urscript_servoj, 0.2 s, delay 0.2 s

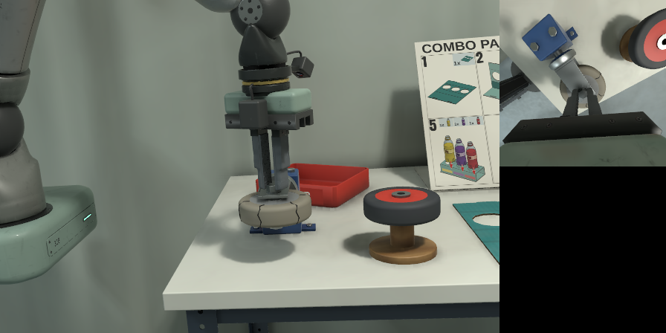R joints 24 27 7 99 -4 54 104, 532 -160 111, 0 0 -100, 88 -47 0, 16. Torso joints 483. Camera 599 -936 304, -12 97 -22, 99 11 -8
servoj([0.4132, 0.4671, 0.1285, 1.7364, -0.0736, 0.9404, 1.8088])
rq_move(219)
set_torso([0.483])

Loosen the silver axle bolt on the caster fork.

servoj([0.5557, 0.4800, 0.3137, 1.7378, -0.1759, 0.9486, 0.9919])
rq_move(255)
